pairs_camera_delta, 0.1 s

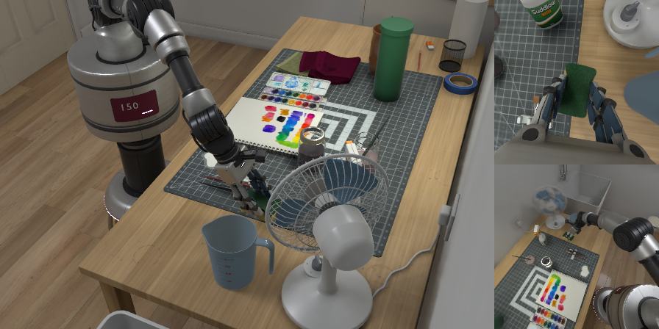R 28 92 1354, 46 72 53, -50 70 -51, 46. Camera 1032, -4 -77 -64

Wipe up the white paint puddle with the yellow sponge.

position x=-18 y=-40 z=+29 rotation rx=+4.3 ry=+3.5 rz=-6.0 grip=-2
